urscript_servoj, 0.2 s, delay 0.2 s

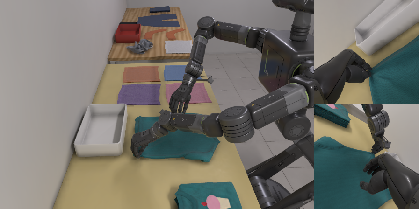R joints 98 40 -118 112 52 -27 44, 452 -50 112, 8 10 -99, 60 79 13, 28, tips 15 25 124, 21 68 125, 4 69 125, -12 69 121, -27 71 109. L joints 78 23 -104 68 34 -44 78, 660 125 28, 17 0 -98, -98 0 -17, 0, tips 14 -42 125, 23 -54 127, 3 -48 125, -13 -47 122, -27 -49 109. Torso joints 301. Base. Camera 575 998 823, 0 -85 -53, -100 2 -3
servoj([1.7054, 0.6920, -2.0563, 1.9628, 0.9068, -0.4733, 0.7719]) # right
rq_move(180) # right
set_thumb([0.015, 0.025, 0.124]) # right
set_index([0.021, 0.068, 0.125]) # right
set_middle([0.004, 0.069, 0.125]) # right
set_ring([-0.012, 0.069, 0.121]) # right
set_little([-0.027, 0.071, 0.109]) # right
servoj([1.3620, 0.4016, -1.8136, 1.1855, 0.5931, -0.7671, 1.3646]) # left
rq_move(255) # left
set_thumb([0.014, -0.042, 0.125]) # left
set_index([0.023, -0.054, 0.127]) # left
set_middle([0.003, -0.048, 0.125]) # left
set_ring([-0.013, -0.047, 0.122]) # left
set_little([-0.027, -0.049, 0.109]) # left
set_torso([0.301])
set_base([0.000, 0.000, 0.0000])

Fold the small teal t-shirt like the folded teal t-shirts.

servoj([1.6857, 0.4937, -2.0403, 1.9591, 0.9249, -0.4967, 0.7628]) # right
rq_move(179) # right
set_middle([0.004, 0.068, 0.125]) # right
set_little([-0.028, 0.071, 0.109]) # right
servoj([1.3623, 0.4024, -1.8135, 1.1866, 0.5927, -0.7672, 1.3648]) # left
set_thumb([0.021, -0.079, 0.103]) # left
set_index([0.018, -0.028, 0.114]) # left
set_middle([0.005, -0.039, 0.120]) # left
set_little([-0.027, -0.050, 0.109]) # left
set_base([0.000, 0.000, 0.0001])
